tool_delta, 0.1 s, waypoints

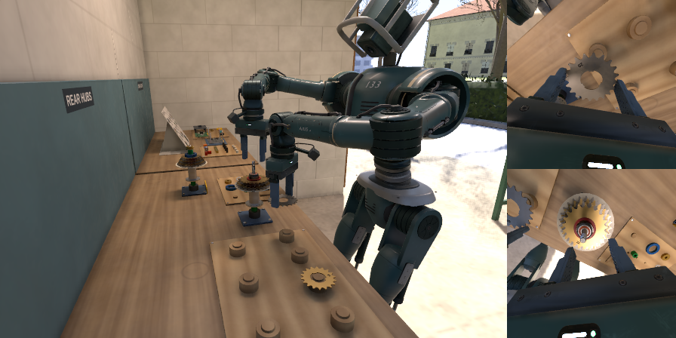R -5 249 929, -1 100 -1, -85 0 52, 56. L 75 330 776, 0 100 0, -52 0 -86, 80. Base. Camera 453, -1 30 95, 100 2 0

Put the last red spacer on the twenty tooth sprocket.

R424548533500499500500 L445471414499500500490 B500500500
